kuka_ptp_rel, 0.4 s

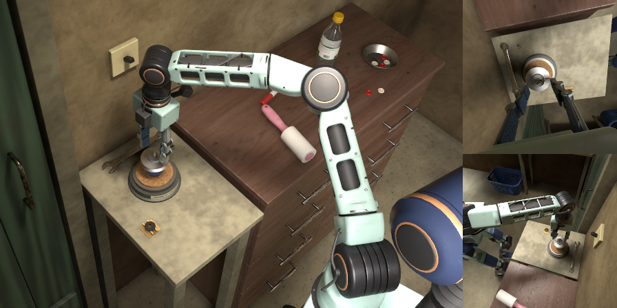R joints -133 -56 -110 79 -53 79 -58, 603 -94 1035, 3 0 -100, -99 16 -3, 54. Torso joints 389. Camera 82 629 2141, 25 -58 -78, -86 -51 10

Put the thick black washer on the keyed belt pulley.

PTP_REL {A1 9.19, A2 1.50, A3 7.46, A4 19.23, A5 -8.57, A6 -13.18, A7 -16.36}
